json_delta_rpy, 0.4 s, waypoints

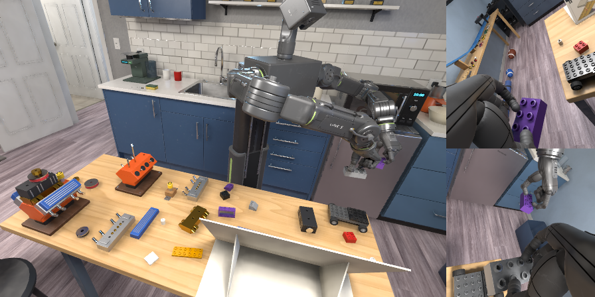R 453 35 1081, 1 -4 -100, 2 100 -4, 16, tips 13 19 92, 14 58 91, 5 37 52, -9 36 47, -19 35 43. L 422 256 1040, 0 0 -100, -94 34 0, 16, tips 13 -19 91, 14 -59 92, 5 -38 53, -9 -36 47, -18 -35 43. Base. Camera 771 -655 1508, -75 42 -51, 46 89 4

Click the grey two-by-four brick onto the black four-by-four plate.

{"right": {"position": {"x": 0.4, "y": 1.2, "z": -112.7}, "rotation": {"roll": -0.1, "pitch": 0.1, "yaw": -0.5}, "grip": 0.01, "thumb": {"thumb_x": 0.3, "thumb_y": 5.5, "thumb_z": -1.6}, "index": {"index_x": 0.8, "index_y": -5.4, "index_z": -2.2}, "middle": {"middle_x": 0.0, "middle_y": 0.0, "middle_z": -0.1}, "ring": {"ring_x": -0.1, "ring_y": 0.1, "ring_z": -0.3}, "little": {"little_x": 0.3, "little_y": 0.0, "little_z": 0.0}}, "left": {"position": {"x": -0.1, "y": 0.6, "z": -0.1}, "grip": 0.02, "thumb": {"thumb_x": 0.0, "thumb_y": -6.8, "thumb_z": -2.8}, "index": {"index_x": 1.1, "index_y": 6.5, "index_z": -2.2}, "middle": {"middle_x": 0.0, "middle_y": 0.0, "middle_z": -0.1}, "ring": {"ring_x": 0.3, "ring_y": 0.2, "ring_z": 0.1}, "little": {"little_x": 0.4, "little_y": 0.0, "little_z": -0.1}}, "base": {"forward": 0.0, "left": 0.1, "turn_left": 0.0}}
